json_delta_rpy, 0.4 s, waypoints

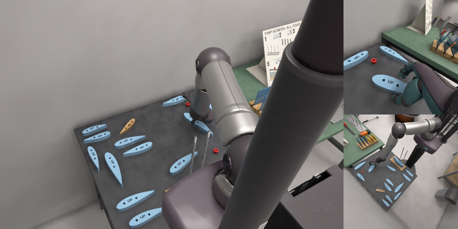R 612 -282 43, 33 8 -94, 21 -98 -1, 54, tips 15 12 124, 24 81 126, 7 81 126, -10 40 66, -21 39 59. Base. Camera -154 333 1041, 61 -37 -71, -48 -88 4

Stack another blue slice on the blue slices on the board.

{"arm": {"position": {"x": 0.8, "y": -1.5, "z": -3.7}, "rotation": {"roll": -0.3, "pitch": 0.1, "yaw": 0.1}, "grip": 0.55, "thumb": {"thumb_x": 0.0, "thumb_y": 1.5, "thumb_z": 0.0}, "index": {"index_x": 0.0, "index_y": -0.6, "index_z": 0.0}, "middle": {"middle_x": 0.0, "middle_y": -1.1, "middle_z": 0.0}, "ring": {"ring_x": 0.0, "ring_y": -0.1, "ring_z": 0.0}, "little": {"little_x": 0.4, "little_y": 0.1, "little_z": -0.1}}, "base": {"forward": 0.0, "left": -0.1, "turn_left": 0.0}}
